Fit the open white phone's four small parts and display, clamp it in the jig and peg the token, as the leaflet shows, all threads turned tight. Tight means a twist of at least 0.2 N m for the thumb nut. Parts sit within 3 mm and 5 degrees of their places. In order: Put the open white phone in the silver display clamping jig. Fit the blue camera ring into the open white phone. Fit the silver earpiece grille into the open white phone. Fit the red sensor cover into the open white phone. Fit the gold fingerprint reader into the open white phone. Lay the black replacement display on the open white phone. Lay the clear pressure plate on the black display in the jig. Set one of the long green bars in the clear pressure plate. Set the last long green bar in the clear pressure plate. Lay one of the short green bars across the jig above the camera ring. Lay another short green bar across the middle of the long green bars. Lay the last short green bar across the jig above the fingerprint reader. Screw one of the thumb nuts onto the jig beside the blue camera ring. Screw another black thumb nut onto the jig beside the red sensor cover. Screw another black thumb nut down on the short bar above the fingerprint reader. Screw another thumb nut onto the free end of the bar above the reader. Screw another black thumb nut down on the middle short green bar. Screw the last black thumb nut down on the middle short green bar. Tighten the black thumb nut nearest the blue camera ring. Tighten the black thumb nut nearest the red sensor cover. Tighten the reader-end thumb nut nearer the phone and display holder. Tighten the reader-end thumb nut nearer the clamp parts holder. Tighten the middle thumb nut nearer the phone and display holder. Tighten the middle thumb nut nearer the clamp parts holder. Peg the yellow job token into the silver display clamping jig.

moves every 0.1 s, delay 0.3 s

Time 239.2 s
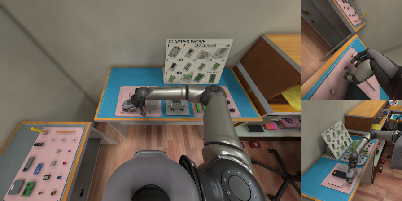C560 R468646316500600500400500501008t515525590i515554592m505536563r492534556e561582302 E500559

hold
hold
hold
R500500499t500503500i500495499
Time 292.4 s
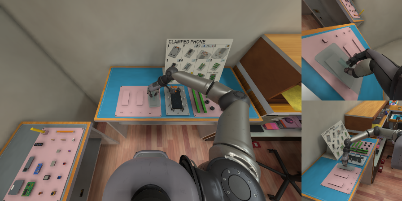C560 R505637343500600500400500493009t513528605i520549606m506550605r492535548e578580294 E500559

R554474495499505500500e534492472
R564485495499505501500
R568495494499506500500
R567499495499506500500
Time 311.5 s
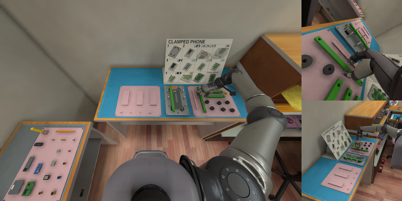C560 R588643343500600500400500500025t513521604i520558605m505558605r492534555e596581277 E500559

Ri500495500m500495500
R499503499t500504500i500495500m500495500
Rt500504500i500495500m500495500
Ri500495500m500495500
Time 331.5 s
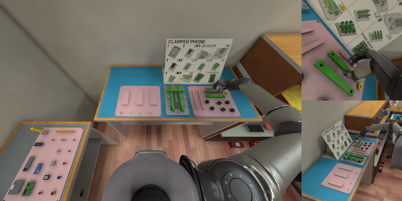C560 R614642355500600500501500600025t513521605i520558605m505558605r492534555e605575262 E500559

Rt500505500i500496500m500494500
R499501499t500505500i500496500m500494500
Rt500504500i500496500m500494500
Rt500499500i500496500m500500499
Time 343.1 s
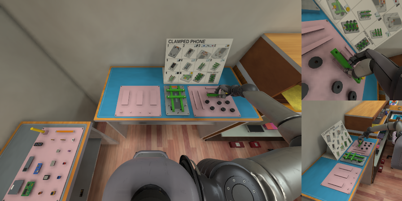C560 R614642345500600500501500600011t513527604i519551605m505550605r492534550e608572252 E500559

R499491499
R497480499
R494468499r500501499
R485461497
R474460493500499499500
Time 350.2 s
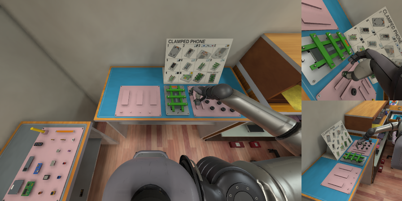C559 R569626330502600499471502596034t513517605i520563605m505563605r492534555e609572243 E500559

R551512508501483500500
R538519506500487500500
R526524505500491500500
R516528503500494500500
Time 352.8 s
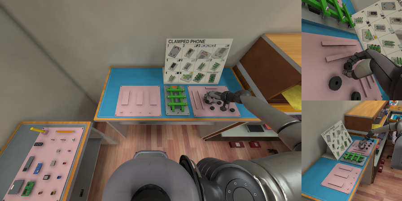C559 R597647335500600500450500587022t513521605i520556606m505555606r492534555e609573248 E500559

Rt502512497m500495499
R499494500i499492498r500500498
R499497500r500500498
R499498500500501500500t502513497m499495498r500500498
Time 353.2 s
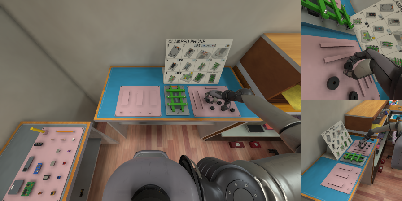C559 R597643335500600500450500587019t512523604i520555606m506555605r492534553e609572247 E500559

Rr500500498
Rr500500498
Rr500501498
R499496500t502514496i498492497
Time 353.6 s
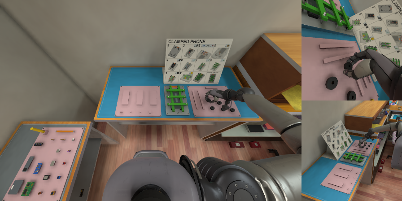C560 R597642335500600500450500587019t512523605i521554606m505555605r492534550e609572246 E500559

R499490500r500501499
R497479500500499500500i498491497m500495498r500501499
R494467501500497500500t502515496
R487460503500493500500
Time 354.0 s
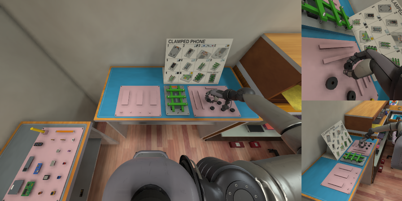C560 R597641335500600500451500587019t512523605i520554605m505555605r492535548e609572246 E500559

R479459506500487500500r500501499
R470466508499482500500
R464476510499479500500
R460486511499477500500
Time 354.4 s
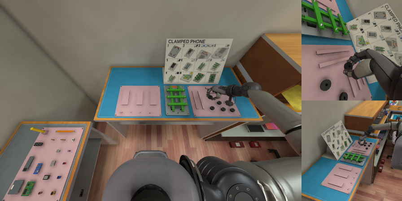C559 R594630336500600500445500584019t512523605i520554605m505555605r492536547e609571245 E500559

R459493512500476500500e493494531
R458497512500475501500e492496531
R459499512499476501500e489498535
R458499512499476501500
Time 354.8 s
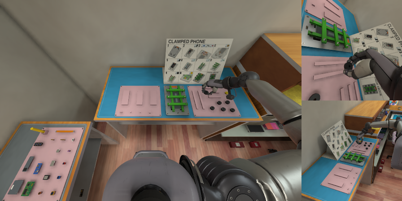C559 R582624339500600499426501568019t512524605i520554605m505555605r492536547e608568253 E500559

R458500511499476500500
R458499511500476500500
R459499511500476501500
R459499511500476501500
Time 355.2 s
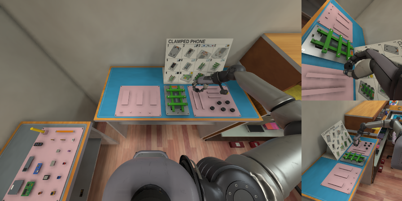C560 R569624343500600498411501545019t512524605i520554605m505555605r492536547e604567264 E500559

R459499511499475501500
R458499512500475500500
R458499512500476500500
R458500511500476500500
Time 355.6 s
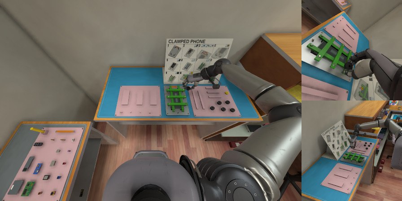C560 R555624347499600497401500516019t512524605i520554605m505555605r492536547e597567276 E500559

R459499511499476500500
R460501510499476500500
R461504510500477500500e461510531
R467510508500481500500
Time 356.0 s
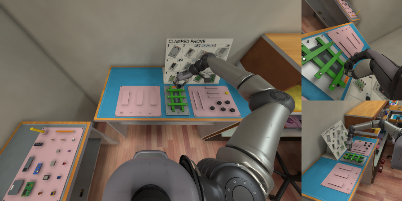C560 R543624351500600497400500492019t512524605i520554605m505555605r492536547e587567288 E500559

R476518505500487500500
R486521503500492500500
R493521501
R497516500
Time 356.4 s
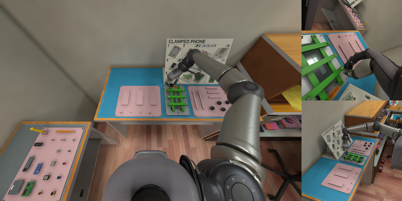C560 R532627354501600496405500469019t512524605i520554605m505555605r492536547e576570296 E500559

R498510499
hold
hold
hold
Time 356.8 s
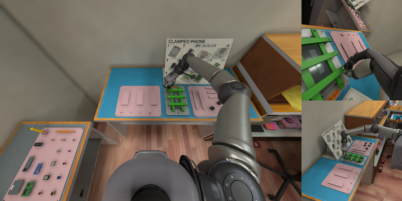C560 R531633354501600496406499466019t512524605i520554605m505555605r492536547e572573298 E500559

hold
hold
hold
R499498498
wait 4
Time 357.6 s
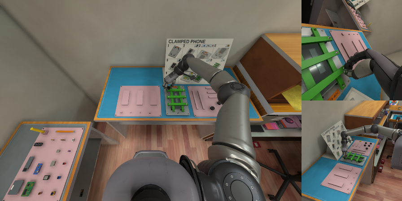C560 R531633354501600497406500466019t512524605i520554605m505555605r492536547e573573298 E500559

R499500500
R499502500500500499500
R498504499
R499505499
R499505499
R499504499
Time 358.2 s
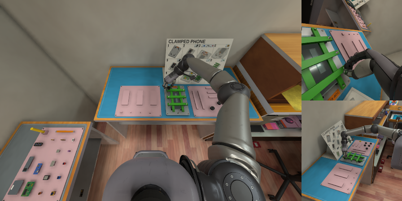C560 R531634354501600497406500466019t512524605i520554605m505555605r492536547e572573298 E500559

hold
Rt502512497i499492498
Rt502511497i499493498m500496498
hold
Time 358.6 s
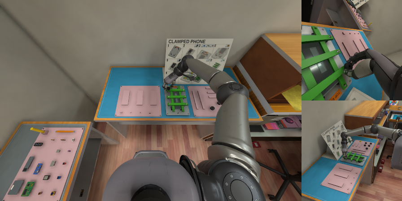C560 R531636354501600497406500466018t512524605i520554605m505555605r492536547e572574298 E500559

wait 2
R499499499500523499500t501512497i499492498
R499499499500545498500t502513497m500495499
R500499499501563498500t502513496e548482467
R500499499502568498500t502516495i498490497m500494498
R499499499502563499500t502517495i498489497m500492497
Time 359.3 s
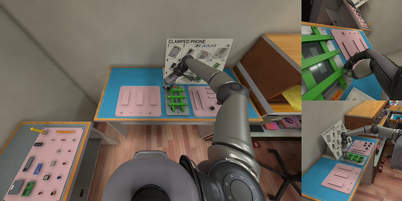C560 R531636354502600496403501477019t512523605i520554605m505555604r492536547e577572295 E500559

R498499499502555500500
R498499500501548500500
R498499500501543500500t503517494
R499499499501538499500t503515495i499491497m500494498
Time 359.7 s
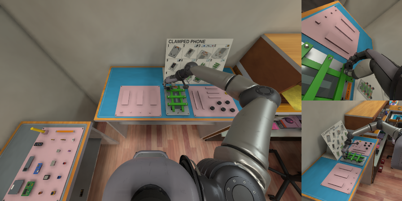C559 R531636354503600496415504553018t512524605i520554606m505555605r492536547e587564288 E500559

R500499499500534499500t503513496i499492497m500495498e467454508
R500499499500531499500i499493498e477472505
R500500499500532499500
R500500499501542499500
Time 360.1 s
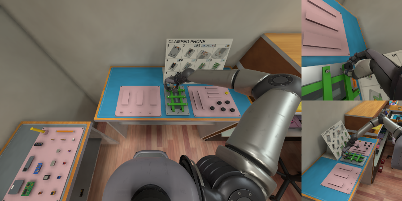C560 R530636354502600497443504582018t512523605i520553605m506555605r492536547e579547289 E500559

R500499499501555498500t503514496i498491497
R500499500502566498500t503516496i498490497m499493498
R500499500502570497500t503514496i498491497
R499498499504555499500t501506499i499496499m500497499
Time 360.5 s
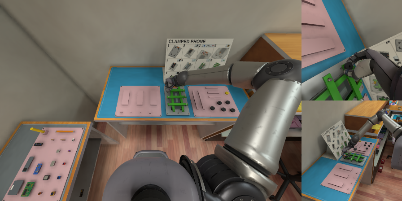C560 R531636354502600495478505597018t512524604i520554606m506556605r492536547e576545291 E500559

R499498498505532500500t499500500i500501500m501501500
R500498498504497501500t499499500i500502500m501503500
R500498498502467501500t500498499i500504500m500504500e524499487
R500498499501446501500t500496500i500504500m500504500
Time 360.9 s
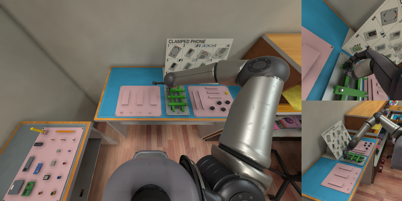C560 R531636354501600497545502589019t512523605i520554606m505555605r492536547e567546296 E500559

R500499498500437501500t500496500i500505500r500499503
R499499498501441501500r500499504
R499499498501451500500t501499500r500499504
R497500498500460500500r500499505
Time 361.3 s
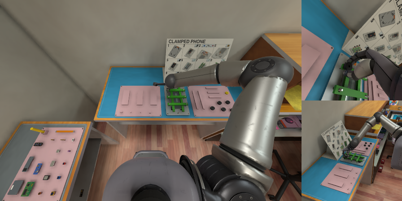C560 R531635354500600499505501600028t512519605i520559606m506560605r492536547e575546291 E500559

R497500499500464500500r500499504e442462511
R499498502502460501500r500499504
R500495503502452501500
R500495501501443500500
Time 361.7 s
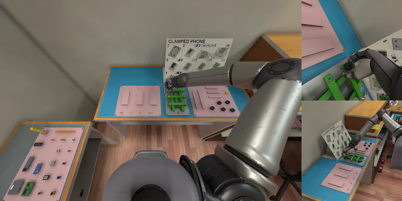C560 R530636353500600499455501589030t513518605i520561606m506561605r492534553e571539291 E500559

R500497497499437500500m499500500
R500499496498434499500
R500500496498432499500
R500500497499432499500t500506500i500494500m500495500
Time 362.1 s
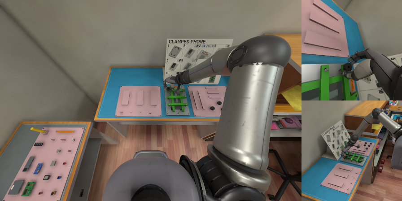C560 R531635355500600502413499549030t513518605i520561606m506561605r492534555e551536296 E500559

R500500497499432500500e477551519
R500499498499444500500i500494500m500495500
R499498498499464500500t500505500i500494500m500495500e481531509
R498498498t500502499i500498499m500499499
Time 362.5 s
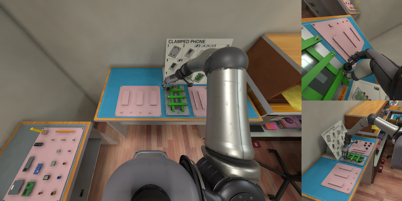C560 R531636354500600501403501475023t513522605i520557606m505557605r492534555e545550303 E500559

Rt500509497i499496498m500497498r500500499
Rt500516494i499493497m500494497r500500497
Rt500515495i499494498
Rt500511497i499496499m500496499
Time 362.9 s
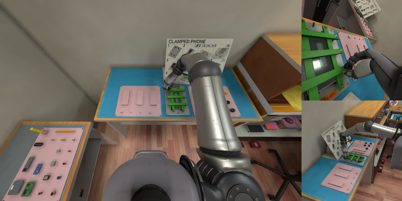C560 R531635354500600500415500447020t513522605i520554606m505556605r492534555e541557305 E500559

R498498499500500500500r500500498
Rr500500498e507500500
R499498499500502500500t500514496i499494499m500494498r500500498e512498500
R499498499500519500500t500516495i499493498r500500498e519483495
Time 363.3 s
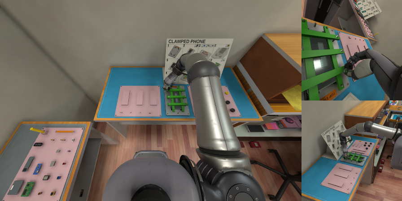C560 R531635354500600500416500446019t514524604i520554605m505555605r492534552e540557305 E500559

R498498499500540500500m500494498r500500498
R498498499501557500500t500514496i499494498r500500498
R498498499501565500500r500501498
R498498500500568500500t501515495e513456480
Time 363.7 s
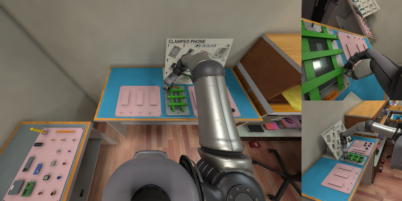C560 R531636354500600500405500469018t513524604i520553605m505555605r492534549e545553304 E500559

R498498500500568500500t501516495i499494498m500493497
R499498501500567500500r500501499
R499498501500566500500e530477480
R499500500499556500500
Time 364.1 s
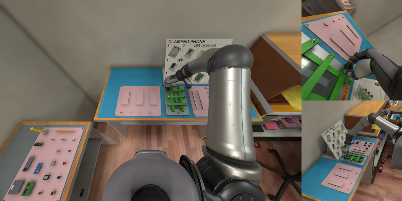C559 R530636354500600500406499533018t512524604i520553605m505555605r492535548e549539298 E500559

R499500498498543499500e583524480
R500499499498533499500
R501497500499528499500t504517495r499501500
R502497501501527499500
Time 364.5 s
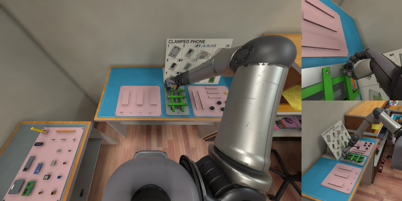C559 R530636354500600500449500586017t510524604i520552604m506556605r492536547e564536292 E500559

R501497501502535499500
R501498501501547500500
R501498501501559500500
R500498501501565500500t502514495m499492497
